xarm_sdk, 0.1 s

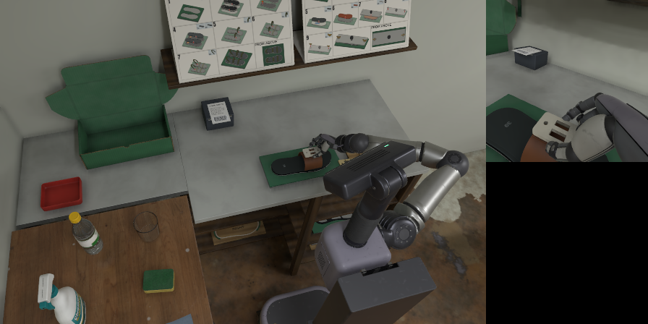R 491 -75 92, 2 59 -81, 100 -2 1, 20, tips 13 17 104, 13 62 105, 6 37 52, -8 36 47. Base. Camera -339 448 1274, 57 -17 -80, -26 -97 2
arm.set_servo_cartesian([491.3, -74.9, 92.1, 179.1, -36.3, 89.4])
arm.set_gripper_position(216)
arm.move_thumb(12.6, 16.6, 104.1)
arm.move_index(13.0, 61.9, 105.3)
arm.move_middle(5.7, 37.4, 52.4)
arm.move_ring(-8.5, 35.8, 46.6)
base.move(0.0, 0.0, 0.0)

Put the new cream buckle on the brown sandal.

arm.set_servo_cartesian([491.7, -74.5, 85.5, 179.1, -36.3, 89.4])
arm.set_gripper_position(56)
arm.move_thumb(13.5, 28.8, 101.9)
arm.move_index(14.5, 48.7, 102.4)
arm.move_middle(5.7, 37.4, 52.3)
arm.move_ring(-8.4, 35.4, 46.9)
base.move(-0.1, -0.1, 0.0)
